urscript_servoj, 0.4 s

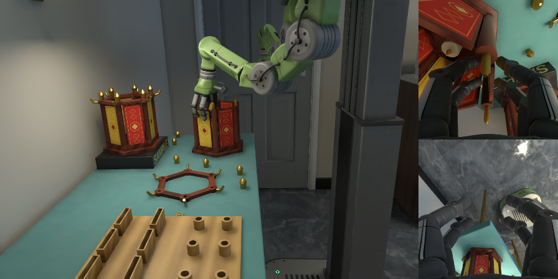R joints 80 -12 68 55 123 144 -112, 152 -615 191, 0 0 -100, -90 43 0, 51, tips 18 -33 147, 18 33 147, -18 32 146, -18 -32 146. L joints -48 5 36 70 133 125 62, 426 -167 159, 17 -11 -98, 52 85 -1, 20, tips 18 18 147, 18 -18 147, -18 -18 146, -18 17 146. Torso joints 817. Base. Camera 264 1043 455, 12 -94 -31, -99 -10 -6
servoj([1.4041, -0.2137, 1.1914, 0.9646, 2.1454, 2.5204, -1.9554]) # right
rq_move(153) # right
set_thumb([0.018, -0.033, 0.147]) # right
set_index([0.018, 0.033, 0.147]) # right
set_middle([-0.018, 0.032, 0.146]) # right
set_ring([-0.018, -0.032, 0.146]) # right
servoj([-0.8341, 0.0926, 0.6349, 1.2244, 2.3265, 2.1842, 1.0736]) # left
rq_move(215) # left
set_thumb([0.018, 0.018, 0.147]) # left
set_index([0.018, -0.018, 0.147]) # left
set_middle([-0.018, -0.018, 0.146]) # left
set_ring([-0.018, 0.017, 0.146]) # left
set_torso([0.817])
set_base([0.000, 0.000, 0.0000])

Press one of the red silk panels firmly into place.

set_thumb([0.018, -0.034, 0.147]) # right
set_ring([-0.018, -0.033, 0.146]) # right
servoj([-0.8345, 0.0858, 0.7322, 1.2180, 2.2348, 2.3248, 0.9790]) # left
rq_move(213) # left
set_index([0.018, -0.019, 0.147]) # left
set_ring([-0.018, 0.017, 0.147]) # left
set_base([0.000, 0.000, -0.0003])
